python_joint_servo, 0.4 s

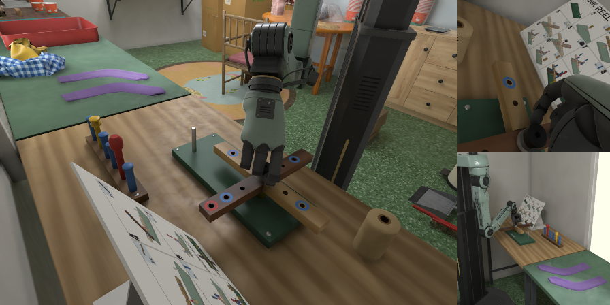R joints -84 -3 125 10 -87 -18, 77 437 89, 4 -1 -100, -23 97 -2, 17, tips 16 31 129, 30 82 131, 8 53 84, -14 50 75. Torso joints 667. Base. Camera 24 869 448, 23 -77 -59, -94 -32 5
arm.servo_j([-1.460, -0.056, 2.181, 0.175, -1.516, -0.308])
arm.gripper.move(0.017)
arm.move_thumb(0.016, 0.031, 0.129)
arm.move_index(0.030, 0.082, 0.131)
arm.move_middle(0.008, 0.053, 0.084)
arm.move_ring(-0.014, 0.050, 0.075)
torso.move(0.667)
base.move(0.000, 0.000, 0.000)

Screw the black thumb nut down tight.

arm.gripper.move(0.001)
arm.move_thumb(0.010, 0.043, 0.127)
arm.move_index(0.036, 0.068, 0.129)
